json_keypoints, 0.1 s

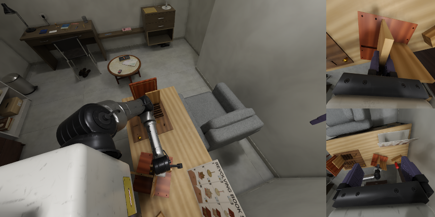R 627 5 741, 0 0 -100, 0 -100 0, 94. L 195 126 232, 0 -1 -100, -47 -88 0, 12. Base. Head 71 58. Camera 182 65 1015, 17 50 -85, 95 -33 0
{"right": {"points": [627.0, 4.5, 860.7, 627.0, 61.5, 740.7, 627.0, -52.5, 740.7]}, "left": {"points": [194.5, 126.4, 351.8, 187.4, 111.5, 231.9, 202.5, 139.6, 231.7]}, "base": [0.0, 0.0, 0.000], "head": [1.239, 1.009]}

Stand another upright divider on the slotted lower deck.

{"left": {"points": [194.7, 126.2, 351.8, 183.9, 104.8, 232.0, 206.1, 146.1, 231.7]}, "base": [0.1, 0.0, 0.000]}
